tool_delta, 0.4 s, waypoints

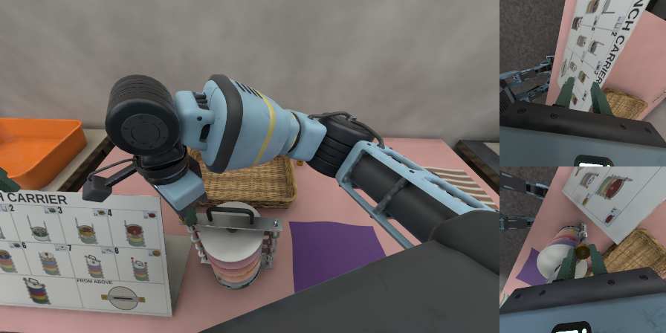R -122 328 195, -1 100 -1, -73 0 68, 25. L -375 239 170, 0 100 0, -7 0 100, 32. Base. Head -18 46. Camera 1370, 0 72 70, 100 0 0

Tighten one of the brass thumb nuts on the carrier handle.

R500500500500500498517 B500500500
